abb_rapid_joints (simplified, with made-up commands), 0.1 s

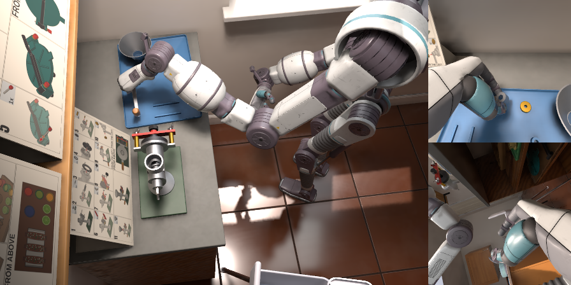R joints 11 6 -34 60 115 -94 21, 287 129 762, -60 42 68, 13 89 -43, 20, tips 21 30 153, 22 87 155, 8 54 93. L joints 31 16 2 93 -3 -86 65, 759 397 930, 26 -27 -93, -46 -88 12, 7, tips 21 -39 153, 23 -77 154, 9 -55 79. Torso joints 566. Base. Camera 56 1025 2225, 21 -39 -90, -87 -49 0
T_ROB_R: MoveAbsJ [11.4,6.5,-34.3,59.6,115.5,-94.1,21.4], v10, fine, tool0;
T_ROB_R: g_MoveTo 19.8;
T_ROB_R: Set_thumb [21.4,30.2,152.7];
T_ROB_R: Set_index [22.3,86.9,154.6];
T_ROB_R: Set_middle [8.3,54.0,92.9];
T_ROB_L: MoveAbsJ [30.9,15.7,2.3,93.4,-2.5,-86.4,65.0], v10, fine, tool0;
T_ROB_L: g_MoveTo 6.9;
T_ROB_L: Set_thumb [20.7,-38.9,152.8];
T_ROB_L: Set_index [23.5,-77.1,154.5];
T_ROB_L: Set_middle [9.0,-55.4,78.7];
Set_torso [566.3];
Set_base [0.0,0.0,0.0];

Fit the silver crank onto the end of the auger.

T_ROB_R: MoveAbsJ [11.4,6.4,-34.3,59.6,115.5,-94.1,21.4], v10, fine, tool0;
T_ROB_R: g_MoveTo 19.7;
T_ROB_R: Set_thumb [21.0,30.2,152.7];
T_ROB_R: Set_index [21.7,86.9,154.3];
T_ROB_R: Set_middle [8.0,54.3,92.7];
T_ROB_L: MoveAbsJ [28.8,14.0,6.7,96.6,0.3,-82.9,68.0], v200, fine, tool0;
T_ROB_L: g_MoveTo 0.0;
T_ROB_L: Set_thumb [24.4,-64.5,143.9];
T_ROB_L: Set_index [27.5,-52.9,145.5];
T_ROB_L: Set_middle [9.0,-54.7,79.3];
